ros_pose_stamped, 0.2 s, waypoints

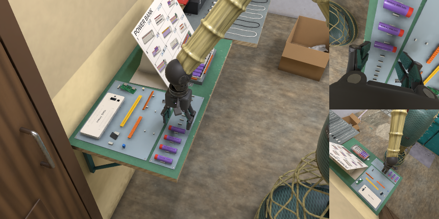R 695 -76 50, 1 0 -100, 96 -27 1, 76. Camera 650 665 926, 8 -67 -74, -100 -9 -3
pose: {position: {x: 0.6946, y: -0.0759, z: 0.0499}, orientation: {x: 0.798, y: 0.603, z: 0.002, w: 0.003}}
gripper: {position: 0.0759}

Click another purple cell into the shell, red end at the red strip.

pose: {position: {x: 0.6948, y: -0.0760, z: 0.0468}, orientation: {x: 0.798, y: 0.603, z: 0.002, w: 0.003}}
